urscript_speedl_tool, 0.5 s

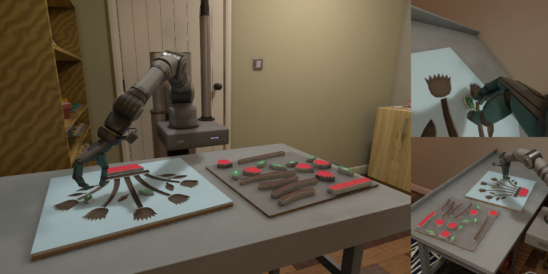R -291 270 609, 0 100 0, -90 0 -44, 23, tips 12 21 105, 18 57 105, 4 58 106. Base. Camera 329, 0 24 97, 100 2 0

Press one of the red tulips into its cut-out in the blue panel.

speedl(in_tool([-0.017, -0.106, -0.004, 0.00, 0.00, -0.33]), a=5)
rq_move(71)
set_thumb([0.001, -0.039, 0.000])
set_index([0.000, 0.038, 0.000])
set_middle([0.000, 0.039, -0.001])
set_base([0.000, 0.000, 0.000])
